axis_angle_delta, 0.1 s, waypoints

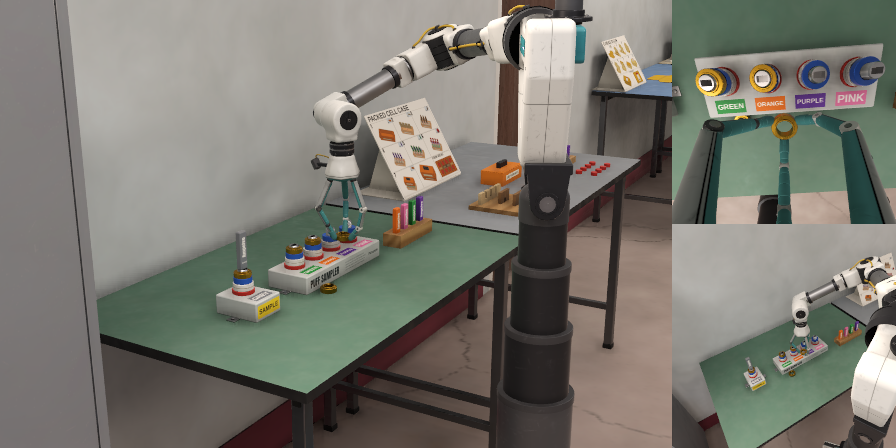R 453 -318 111, 0 0 -100, -86 -51 0, 33, tips 0 -23 198, 21 12 199, -18 11 199. Base. Camera 181 1844 795, 13 -95 -29, -99 -13 -2

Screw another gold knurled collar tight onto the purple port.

position: 0.9 -2.8 0.5; rotation: 0.00 0.00 1.00 7.5; gripper: 1.9; thumb: 0.0 1.4 -0.4; index: -2.2 -1.2 -0.7; middle: 2.2 -1.2 -0.8
base: 0.0 0.0 0.0
